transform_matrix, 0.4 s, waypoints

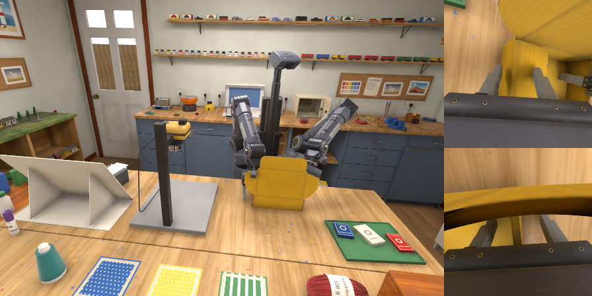R 555 -118 15, 18 3 -98, -1 -100 -3, 70. L 547 86 71, 53 -33 -78, 1 -92 40, 50. Base. Camera 1434 -185 627, -92 -9 -39, -11 99 3
right matrix: 0.984 -0.008 0.178 0.555 -0.012 -1.000 0.026 -0.118 0.177 -0.028 -0.984 0.015; gripper: 0.070
left matrix: 0.848 0.008 0.530 0.547 0.217 -0.917 -0.334 0.086 0.483 0.398 -0.780 0.071; gripper: 0.050
base: 0.000 0.000 0.000

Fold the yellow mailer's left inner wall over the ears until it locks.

right matrix: 0.984 -0.010 0.175 0.555 -0.010 -1.000 0.003 -0.119 0.175 -0.005 -0.984 0.006
left matrix: 0.790 0.014 0.613 0.554 0.095 -0.991 -0.099 0.074 0.606 0.136 -0.784 0.057
